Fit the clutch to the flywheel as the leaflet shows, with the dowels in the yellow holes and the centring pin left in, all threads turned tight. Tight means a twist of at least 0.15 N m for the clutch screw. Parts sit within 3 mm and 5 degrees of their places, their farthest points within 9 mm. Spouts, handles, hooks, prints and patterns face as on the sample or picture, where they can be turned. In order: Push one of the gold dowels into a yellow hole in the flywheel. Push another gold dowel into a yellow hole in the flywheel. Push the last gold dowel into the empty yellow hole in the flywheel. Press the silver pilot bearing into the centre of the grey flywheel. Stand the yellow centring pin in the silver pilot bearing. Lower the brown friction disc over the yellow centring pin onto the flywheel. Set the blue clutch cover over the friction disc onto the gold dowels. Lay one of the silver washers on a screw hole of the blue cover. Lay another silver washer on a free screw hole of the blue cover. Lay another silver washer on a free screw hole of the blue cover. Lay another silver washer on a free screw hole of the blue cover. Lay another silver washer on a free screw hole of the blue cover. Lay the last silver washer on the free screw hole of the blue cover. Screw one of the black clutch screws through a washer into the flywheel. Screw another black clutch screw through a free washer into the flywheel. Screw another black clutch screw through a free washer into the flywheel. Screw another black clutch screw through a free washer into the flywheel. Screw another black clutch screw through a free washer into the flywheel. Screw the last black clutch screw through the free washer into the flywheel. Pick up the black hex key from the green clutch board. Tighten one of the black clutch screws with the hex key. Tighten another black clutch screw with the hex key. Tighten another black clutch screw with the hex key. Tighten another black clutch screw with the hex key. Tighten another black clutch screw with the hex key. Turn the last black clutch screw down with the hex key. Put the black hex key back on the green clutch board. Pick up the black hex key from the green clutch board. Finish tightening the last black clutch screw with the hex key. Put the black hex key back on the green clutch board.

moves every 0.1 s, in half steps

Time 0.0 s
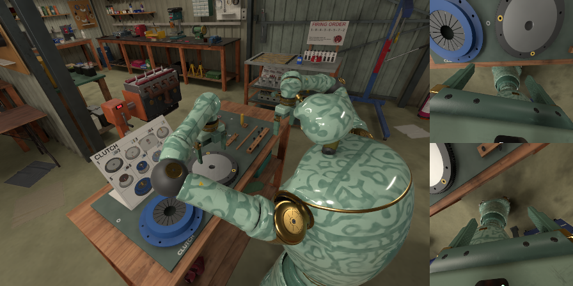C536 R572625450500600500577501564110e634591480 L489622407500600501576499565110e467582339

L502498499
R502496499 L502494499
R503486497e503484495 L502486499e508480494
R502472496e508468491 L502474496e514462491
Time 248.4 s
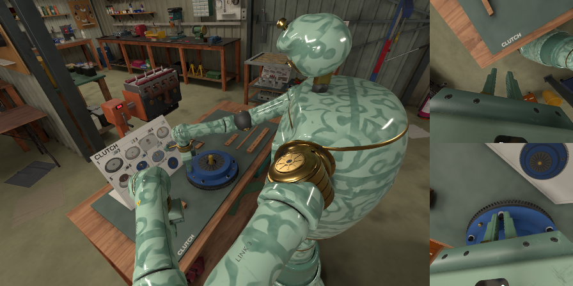C536 R456671440502600499477502597022e526613455 L457633332499600501597500523021e486581264

R491498502501500502500
R475496505504500502500
R476496499504500502500
R488496489503500503492
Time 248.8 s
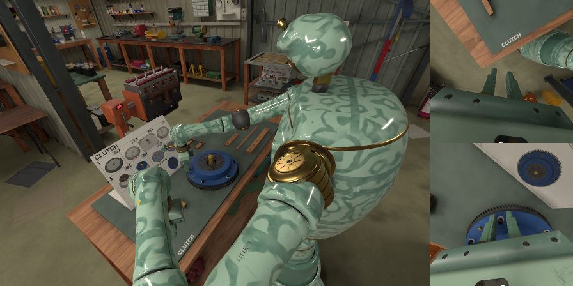C536 R453670440501600501477500597021e523610451 L457633332499600501597500523021e486581264

R510500487
R535500494
R538500505
R521500509
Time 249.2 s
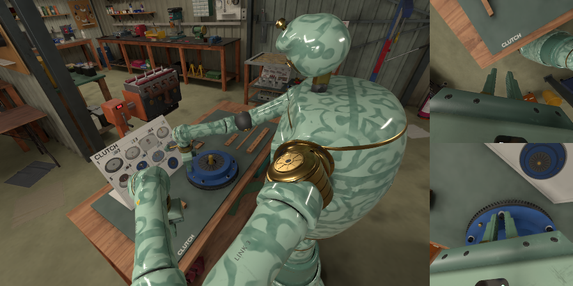C536 R457671440500600501477499597015e527615456 L456633332499600501597500523021e485581265

R492500509
R468500506
R465500498
R482498494
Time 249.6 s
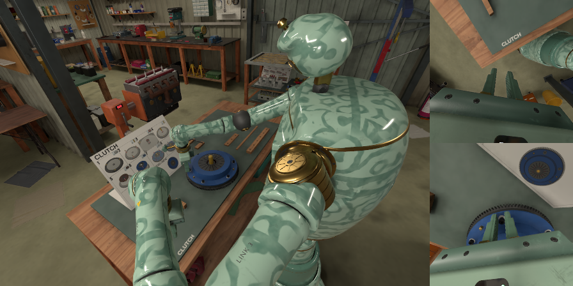C536 R453671439501600500477500597014e524611452 L457633331499600501597500523021e486581264

R509498492
R535500494
R537500503
R519500507
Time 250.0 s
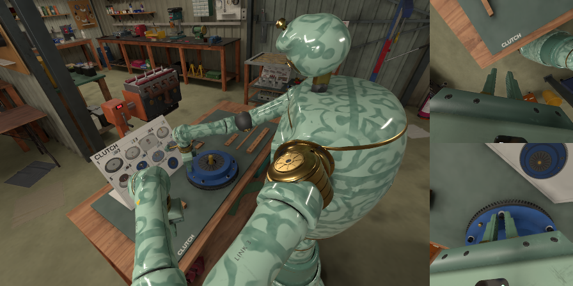C536 R457671440500600501477499597015e527615456 L456633332499600501597500523021e485581265

R491500508
R467500507
R466498500
R482498494
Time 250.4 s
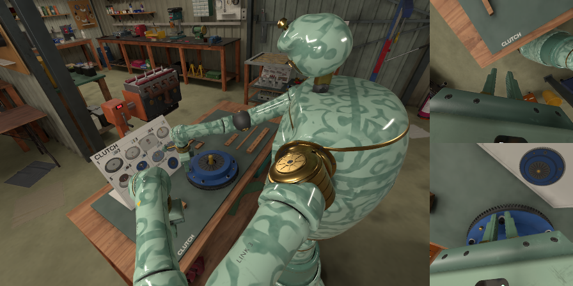C536 R454671439501600500477500597015e524611451 L457633331499600501597501523021e486581264

R508498494
R535500494
R537500503
R519500507
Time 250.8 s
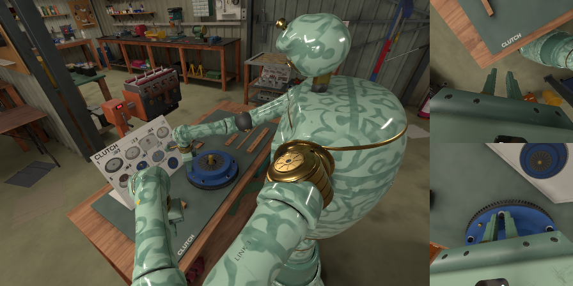C536 R457671440500600501477499597015e528616455 L457633332499600501597500523021e485581265

R491500508
R467500507
R466498500
R482498494
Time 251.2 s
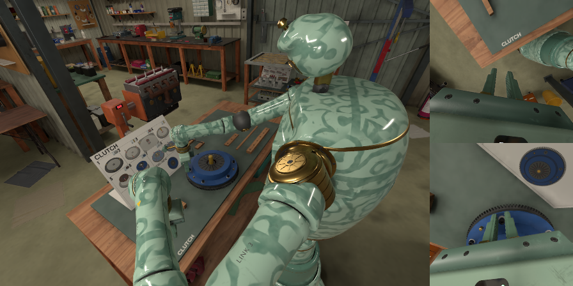C536 R453671439501600500477500597015e524611451 L457633331499600501597500523021e486581264

R508498494
R535500494
R537500503
R519500507
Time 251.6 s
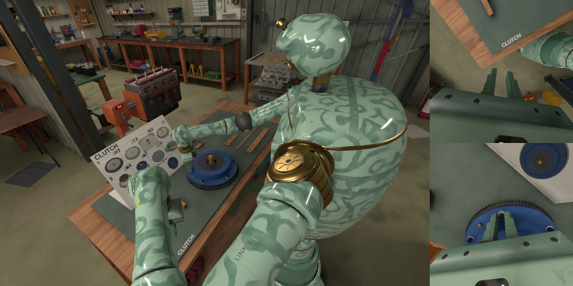C536 R457671440500600501477499597015e528616455 L457633332499600501597500523021e485581265

R491500508
R468500506
R466498500
R482498494
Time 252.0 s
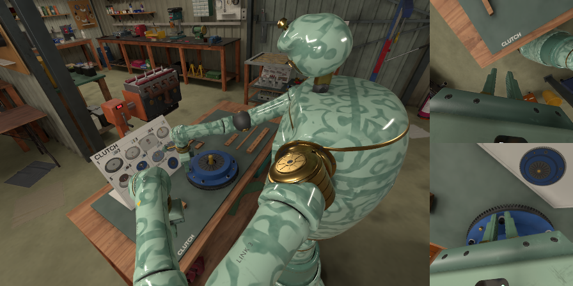C536 R454671439501600500477500597015e524612451 L457633331499600501597501523021e486581264

R506500492
R535500494
R537498503
R521498509
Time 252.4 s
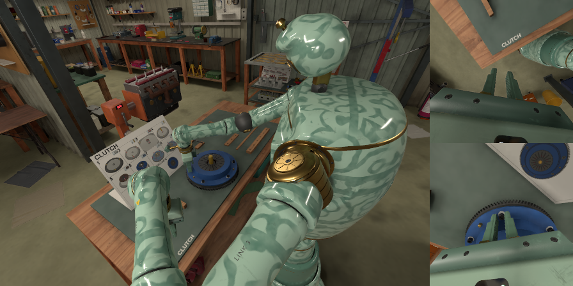C536 R457671439500600501477499597015e528616455 L456633332499600501597500523021e485581265

R492500509
R468500506
R465498498
R482498494
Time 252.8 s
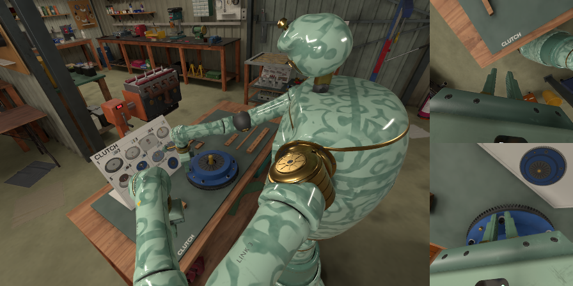C536 R453671439501600500477500597015e524612451 L457633331499600501597500523021e486581264

R508500494
R535500494
R537498503
R518500509
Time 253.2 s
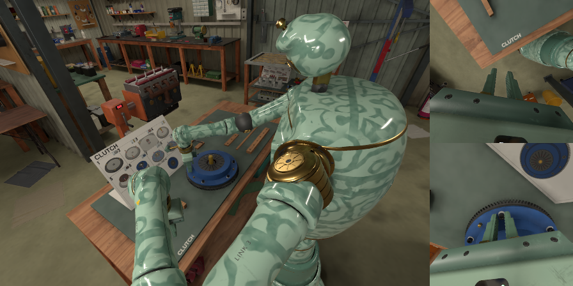C536 R457671440500600501477499597015e528616455 L456633332499600501597500523021e485581265

R491500508
R468500506
R466498500
R482498494
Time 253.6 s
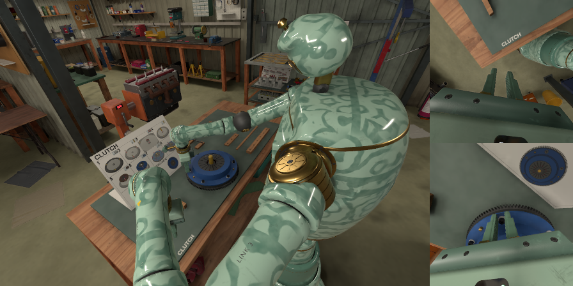C536 R454672439501600500477500597015e524612451 L457633331499600501597501523021e486581264

R506498492
R535498494
R537500503
R521500509
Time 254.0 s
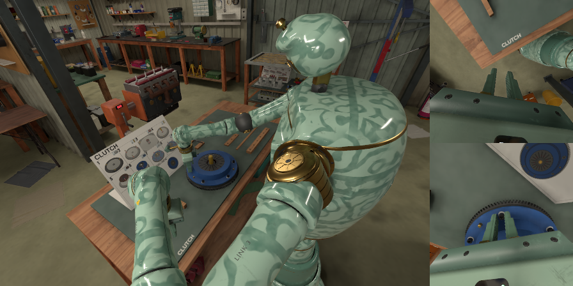C536 R457671439500600501477499597015e528616454 L456633332499600501597500523021e485581265

R492500509
R468502506
R465500498
R482500494
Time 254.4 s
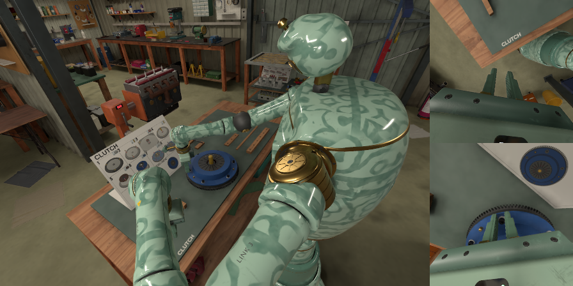C536 R453672439501600500477500597014e524612450 L457633331499600501597501523021e486581264

R509500492
R535498494
R537498503
R519500507
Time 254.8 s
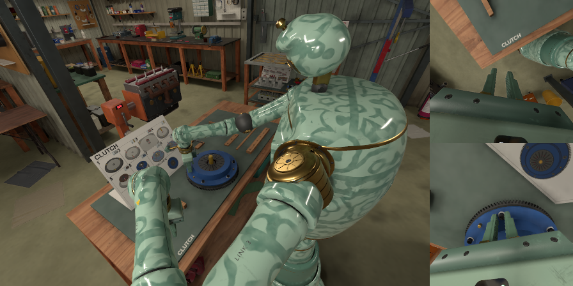C536 R457672439500600501477499597015e528617454 L456633332499600501597500523021e485581265

R491500508
R468500506
R466500500
R482498494
